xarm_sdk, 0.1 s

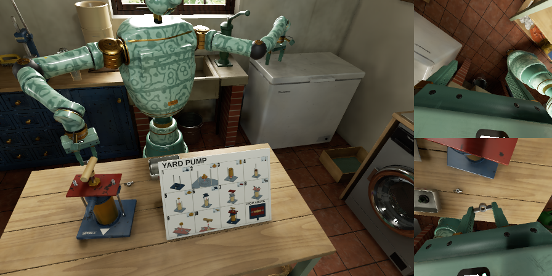R 359 -488 203, 2 0 -100, -7 -100 -1, 39. L 231 677 313, 0 0 -100, 0 -100 0, 110. Base. Camera 1117 -520 850, -60 48 -64, 59 80 4
right.set_servo_cartesian([358.9, -488.4, 202.6, -179.6, -1.2, -4.2])
right.set_gripper_position(299)
left.set_servo_cartesian([231.4, 677.4, 313.3, -180.0, 0.1, 0.1])
left.set_gripper_position(850)
base.move(0.0, 0.0, 0.0)

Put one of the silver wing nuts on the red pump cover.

right.set_servo_cartesian([389.6, -512.7, 242.6, -179.6, -1.2, -1.1])
right.set_gripper_position(222)
left.set_servo_cartesian([231.8, 677.4, 313.2, -180.0, 0.1, 0.1])
base.move(0.0, -0.1, 0.0)
